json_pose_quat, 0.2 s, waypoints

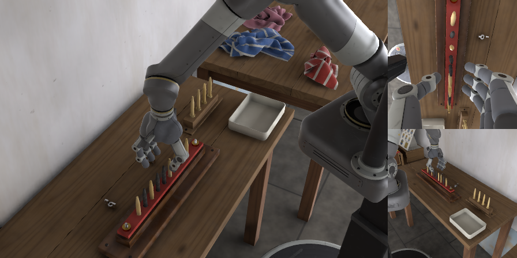R 400 438 990, 3 2 -100, 92 38 4, 52, tips 0 -39 176, 30 36 178, 0 37 178, -30 36 178. Base. Camera -414 982 1965, 58 -47 -66, -62 -78 1
{"arm": {"position": [0.400, 0.438, 0.990], "rotation": [0.009, 0.557, 0.830, 0.018], "gripper": 0.052, "thumb": [0.000, -0.039, 0.176], "index": [0.030, 0.036, 0.178], "middle": [0.000, 0.037, 0.178], "ring": [-0.030, 0.036, 0.178]}, "base": [0.000, 0.000, 0.000]}

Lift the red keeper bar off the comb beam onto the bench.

{"arm": {"position": [0.399, 0.436, 0.939], "rotation": [0.009, 0.557, 0.830, 0.013], "gripper": 0.053, "thumb": [0.000, -0.038, 0.176]}}
